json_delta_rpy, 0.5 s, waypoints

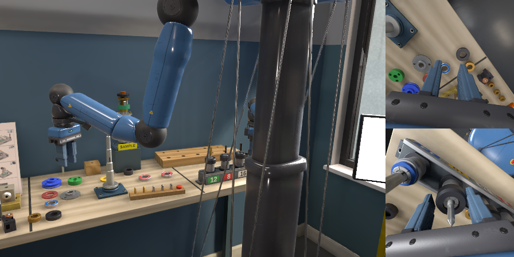R 332 -333 105, 0 0 -100, -65 76 0, 57. L 351 490 190, 0 -1 -100, -59 81 0, 30. Base. Camera -703 635 548, 83 -50 -24, -51 -86 2

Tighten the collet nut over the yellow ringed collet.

{"right": {"position": {"x": -0.1, "y": 0.6, "z": 0.4}, "rotation": {"roll": 0.1, "pitch": 0.0, "yaw": 63.2}}, "left": {"position": {"x": 0.2, "y": -0.1, "z": 0.0}}, "base": {"forward": 0.2, "left": -0.2, "turn_left": 0.0}}
